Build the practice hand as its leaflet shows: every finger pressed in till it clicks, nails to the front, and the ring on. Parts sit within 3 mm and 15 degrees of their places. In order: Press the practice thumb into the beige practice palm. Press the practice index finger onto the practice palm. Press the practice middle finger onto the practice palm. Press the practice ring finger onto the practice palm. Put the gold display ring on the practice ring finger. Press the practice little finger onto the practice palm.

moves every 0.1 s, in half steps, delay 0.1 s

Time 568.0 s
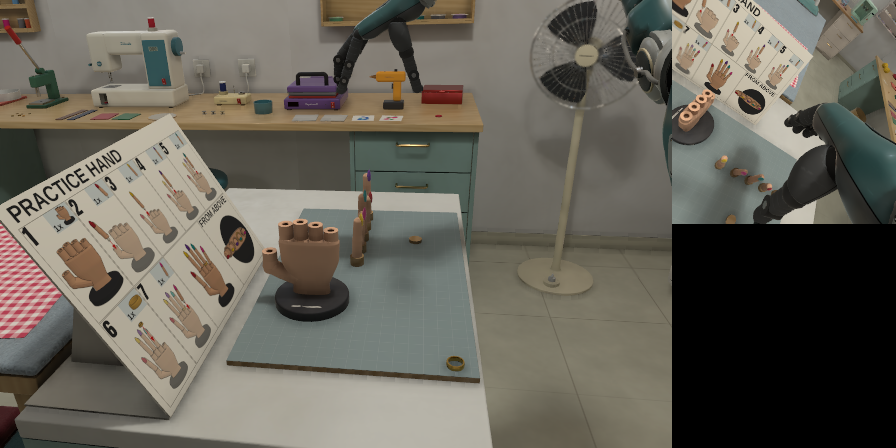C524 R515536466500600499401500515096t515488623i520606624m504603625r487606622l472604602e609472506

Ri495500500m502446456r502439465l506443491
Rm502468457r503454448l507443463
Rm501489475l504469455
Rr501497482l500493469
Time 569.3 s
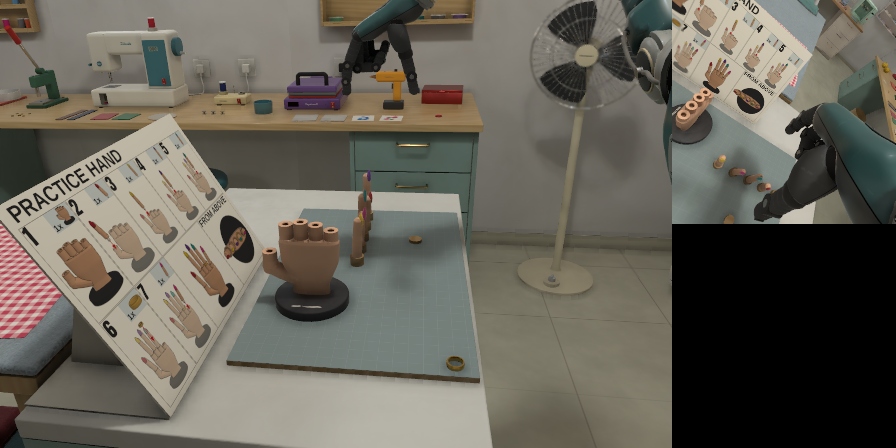C524 R515537468500600499401500515059t515494625i515592625m506544574r490540566l479538559e610473507

R497524544t500509493i501489486
R498520538t500511486i501490490
R498512523t501510485i501497495
R499506508t501511489i501498499
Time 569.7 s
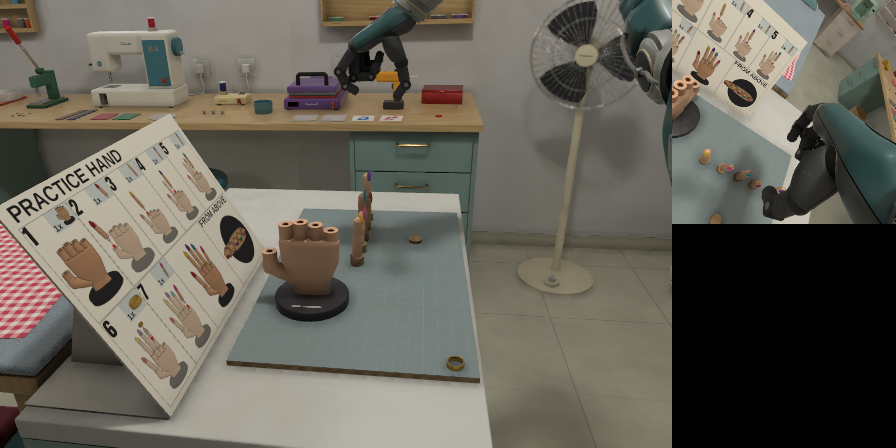C524 R514542478500600499401500515035t516510617i516576609m506544574r490540566l479539559e611479511

Rt499502501i501496499
Rt499497502i500499500
Rt500501498i500499500
Rt501502496
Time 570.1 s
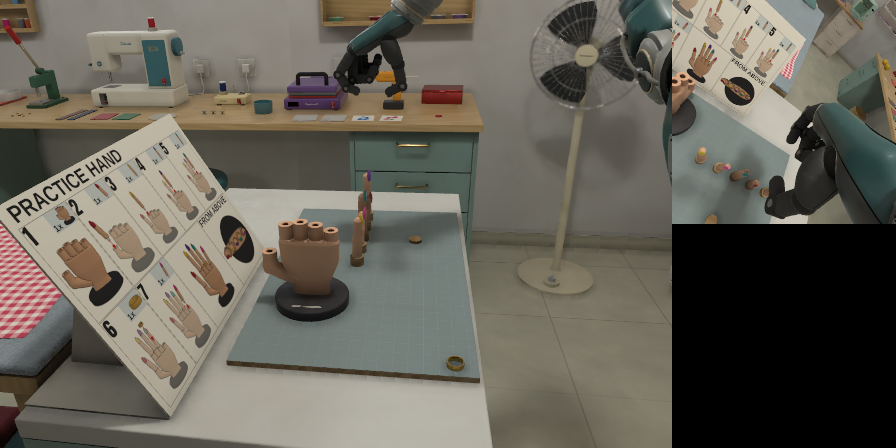C524 R513543479500600499401500515027t516516610i517573607m506544574r490540566l479539559e611480512

R502498496
R503496495t500503499
Rt500508499i501493498m500500498r500500498l500500499
Rt500502500i500499500m500499500r499500500l500499500
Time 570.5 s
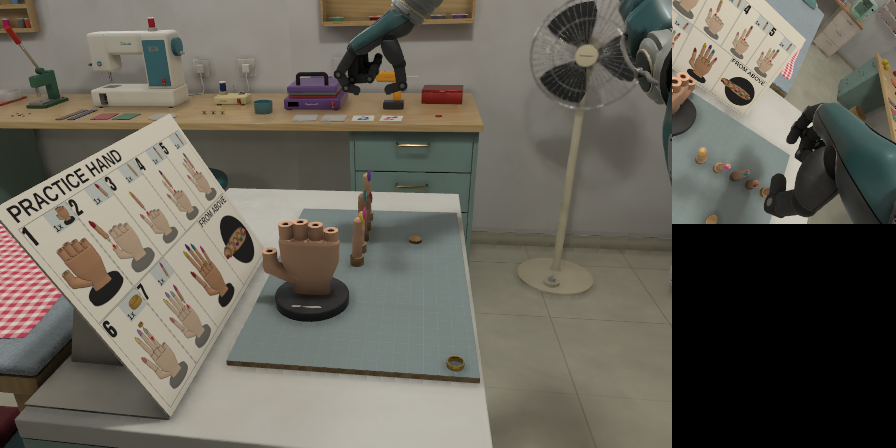C524 R513542479500600499401500515024t516520606i517573607m506544574r490540566l479539559e611480512

Rt500502500i500497500r500500499l500499500
Rt500498500i499503501m500500501r500500501l500500501
Rt500499500
R503498500
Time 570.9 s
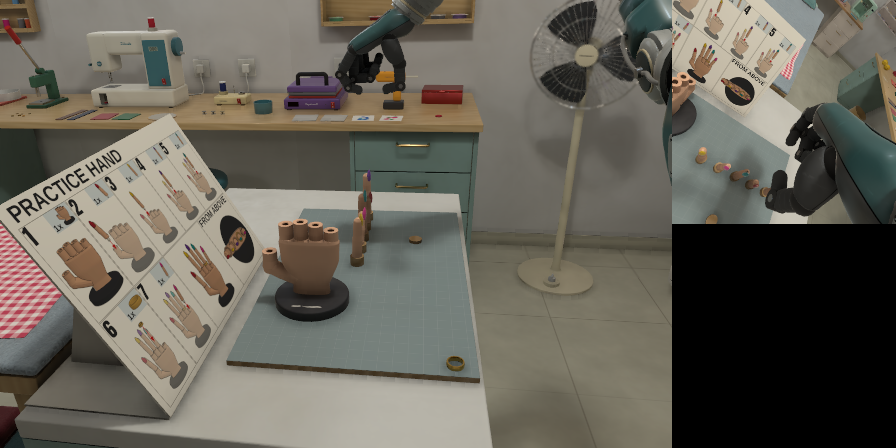C524 R513542479499600499401500515020t516522606i517571607m506543574r490540566l479539560e611480512

R506496508i500501500
R507496518501502502500
R510494528501504502500e519506505
R514494535503506503500e527506504
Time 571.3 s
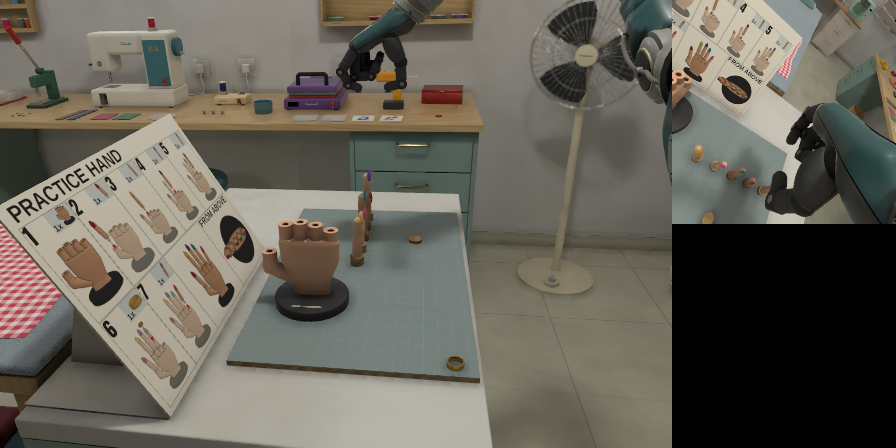C524 R514542483499600499401499517021t516522606i517572607m506544574r490540566l479539560e614481513

R516494541503506503500e533512509
R521496547503504503500e536520512
R525498555501504502500e541522512
R527500558501506502500e543528514
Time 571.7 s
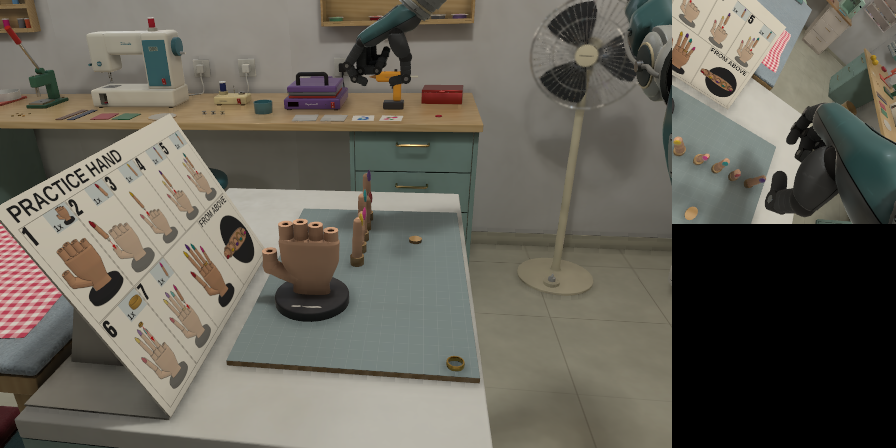C524 R517541492497600500402497520021t516522606i517572607m506544574r490540566l479539560e619483514

R529504559501506502500e543534514
R530508558501504502500e543538514
R532514554498504501500e543544514
R531522550498502501500
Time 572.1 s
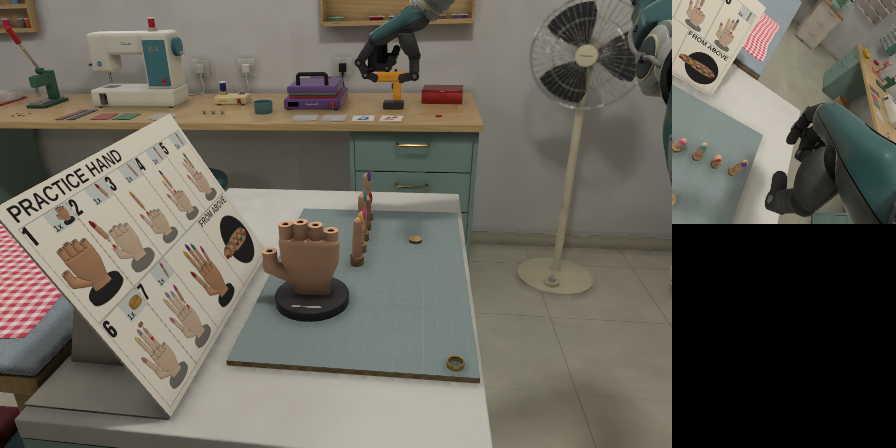C524 R523542505495600500403495523021t516522606i517572607m506544574r490540566l479539560e628489517

R529528544498498501500
R522534536497496500500e530558517
R517538527497494500500e520564517
R513544518497490500500e514566517
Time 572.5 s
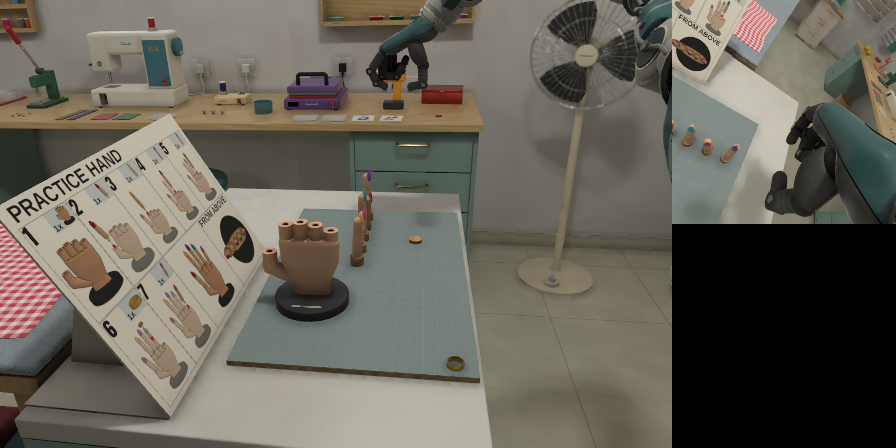C524 R528549514495600497403495522021t516522606i517572607m506544574r490540566l479539560e636500520

R506544508497488500500e507564515
R497546497497484500500e496562514
R491546489497482500500e489556512
R486544480499480498500e483550511
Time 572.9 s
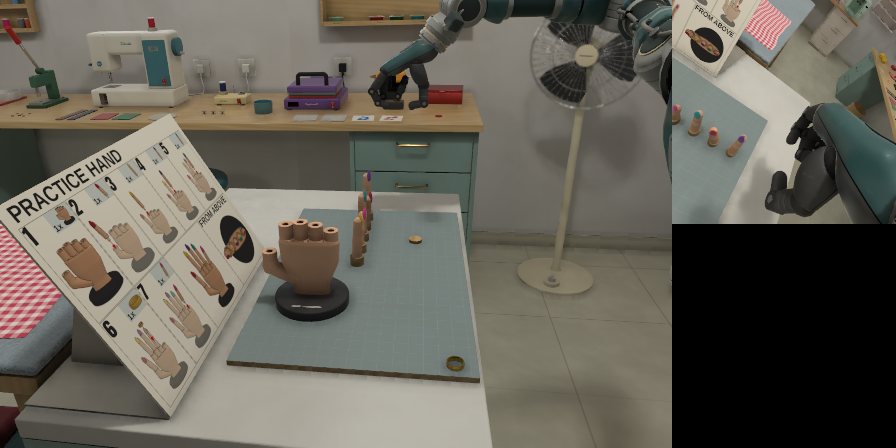C524 R528559515495600495401496512021t516522606i517572607m506544574r490540566l479539560e637513524

R481540474502478499500e473546512
R477536469503476500500e471540511
R473530465503474500500e465532508
R472526463506474501500
